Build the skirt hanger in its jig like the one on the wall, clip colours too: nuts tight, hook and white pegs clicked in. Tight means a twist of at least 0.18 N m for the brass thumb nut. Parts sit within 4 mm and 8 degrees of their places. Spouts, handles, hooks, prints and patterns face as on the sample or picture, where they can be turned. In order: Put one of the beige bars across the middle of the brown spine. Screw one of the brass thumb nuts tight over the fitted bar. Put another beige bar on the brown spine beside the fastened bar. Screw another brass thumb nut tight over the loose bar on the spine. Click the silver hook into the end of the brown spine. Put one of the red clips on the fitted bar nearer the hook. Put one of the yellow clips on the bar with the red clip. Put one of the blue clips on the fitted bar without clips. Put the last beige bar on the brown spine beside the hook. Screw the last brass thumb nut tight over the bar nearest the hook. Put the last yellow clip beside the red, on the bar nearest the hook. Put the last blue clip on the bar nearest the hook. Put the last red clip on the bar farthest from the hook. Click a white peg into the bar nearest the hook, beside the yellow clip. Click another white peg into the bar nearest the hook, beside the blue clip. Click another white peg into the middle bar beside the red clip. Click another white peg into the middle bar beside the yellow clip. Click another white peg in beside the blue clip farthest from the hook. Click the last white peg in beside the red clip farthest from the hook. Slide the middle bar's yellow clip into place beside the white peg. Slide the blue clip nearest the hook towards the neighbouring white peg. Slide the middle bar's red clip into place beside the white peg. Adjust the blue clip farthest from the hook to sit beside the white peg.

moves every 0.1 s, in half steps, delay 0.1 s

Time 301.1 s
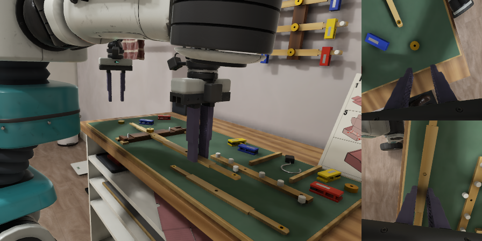C514 R512556388500600499580500560020e510493311 L435548518499600500408500461038e361466517

R447504607
R437504603e562446634
R430504598e545446642
R423504594e528456647
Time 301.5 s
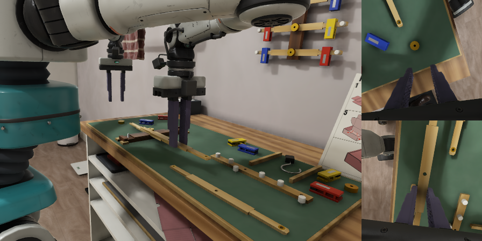C514 R500557411501600499580500560020e529480340 L435548518499600500408500461038e361466517

R419504592e512468648
R416504589e496478646
R416504586e484484635
R417504583e472492628
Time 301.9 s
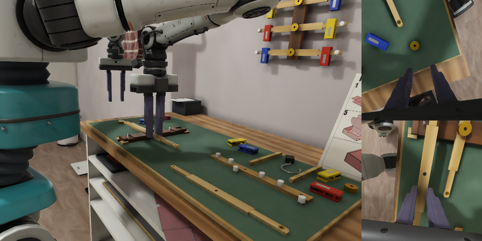C514 R482558431501600499580500560020e531471374 L435548518499600500408500461038e361466516

R427502574e467498608
R441502557e469498578
R463502537
R485500516
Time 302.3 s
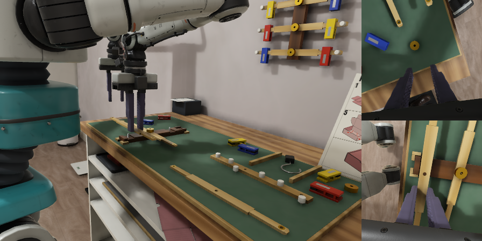C514 R467558444501600499580500560020e524470399 L434549518499600500408499461038e361466516

hold
hold
hold
R501518499
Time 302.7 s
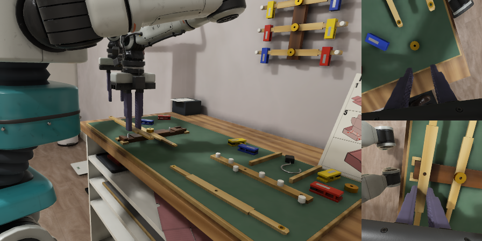C514 R466558446500600500580500560020e523470401 L435548518499600500408500461038e361466516

R503532497
R503530497
R500520500
hold
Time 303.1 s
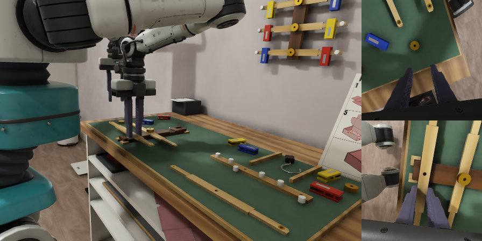C514 R467564445500600500580500560020e523473402 L435548518499600500408500461038e361466516

R500502500
hold
hold
R500510500
R500520500
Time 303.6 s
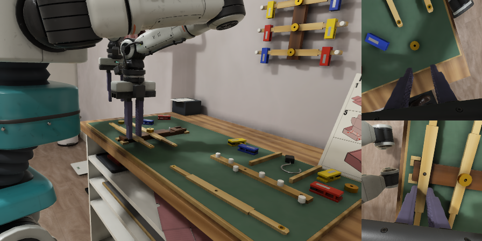C514 R467565445500600500580500560020e523474402 L435548518499600500408500461038e361466516

R500514500
hold
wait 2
L503502497
L506508492500502500500e504514504
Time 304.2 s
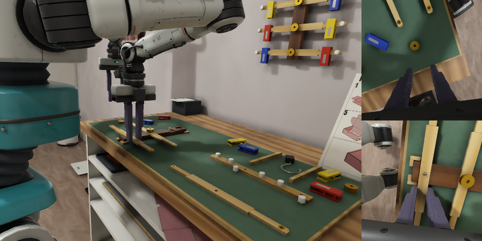C514 R467567445500600500580500560020e523475403 L435548518499600500408500461038e361466516

L512518483e511534509
L515526478500504503500e518548511
L519528474e521560511
L521528472e517570509
